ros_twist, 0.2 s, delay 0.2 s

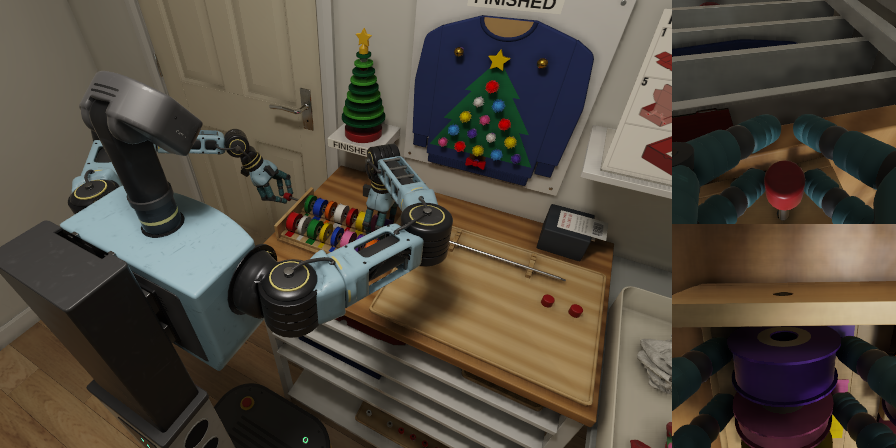R 553 -165 46, 0 0 -100, -100 -3 0, 55, tips 19 -35 131, 19 36 131, -19 35 131, -19 -36 131. L 544 169 38, 25 -41 -88, 97 3 26, 6, tips 19 13 129, 19 -10 128, -19 -17 131, -19 18 131. Base. Camera -219 -510 802, 63 40 -66, 51 -86 -4

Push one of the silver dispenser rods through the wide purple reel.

right_twist: {linear: {x: 0.000, y: 0.000, z: 0.000}, angular: {x: 0.00, y: 0.00, z: 0.00}}
right_gripper: {position: 0.038}
right_thumb: {thumb_x: 0.000, thumb_y: 0.029, thumb_z: -0.005}
right_index: {index_x: 0.000, index_y: -0.045, index_z: -0.010}
right_middle: {middle_x: 0.000, middle_y: -0.045, middle_z: -0.010}
right_ring: {ring_x: 0.000, ring_y: 0.045, ring_z: -0.010}
left_twist: {linear: {x: 0.000, y: 0.000, z: 0.000}, angular: {x: 0.00, y: 0.00, z: 0.00}}
left_gripper: {position: 0.006}
left_thumb: {thumb_x: 0.000, thumb_y: 0.000, thumb_z: 0.000}
left_index: {index_x: 0.000, index_y: 0.000, index_z: 0.000}
left_middle: {middle_x: 0.000, middle_y: 0.000, middle_z: 0.000}
left_ring: {ring_x: 0.000, ring_y: 0.000, ring_z: 0.000}
cmd_vel: {linear: {x: 0.000, y: 0.000}, angular: {z: 0.00}}
